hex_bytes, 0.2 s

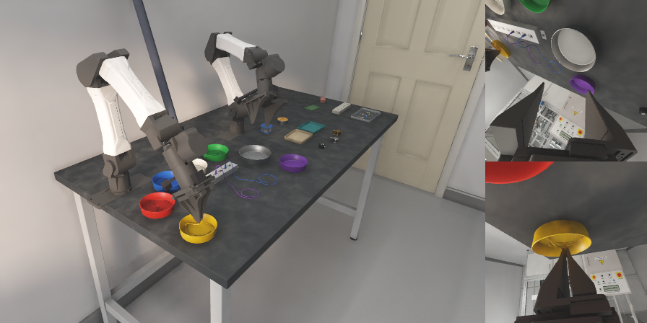R -97 574 735, 48 80 -37, 60 1 80, 4. L 81 485 1199, 12 75 -65, 73 38 57, 75. Camera 614, 2 48 88, 100 -4 0

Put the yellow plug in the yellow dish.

802804884800800800FFF800800800800800800000
